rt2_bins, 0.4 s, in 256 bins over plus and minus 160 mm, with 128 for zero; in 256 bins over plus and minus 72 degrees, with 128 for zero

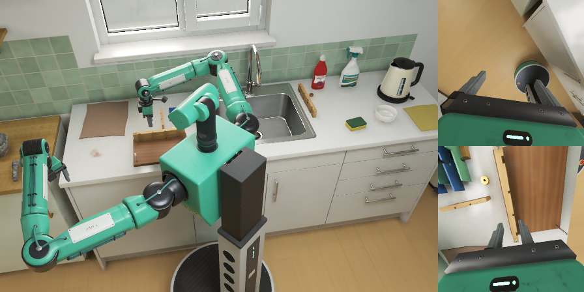R 594 -146 130, -1 -1 -100, -76 65 0, 34. L 465 443 256, 0 0 -100, 0 -100 0, 110. Base. Camera -670 738 1408, 48 -53 -70, -75 -66 -2

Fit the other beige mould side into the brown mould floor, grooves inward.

0 129 129 128 128 128 128 177 129 130 127 128 128 128 0 117 111 125
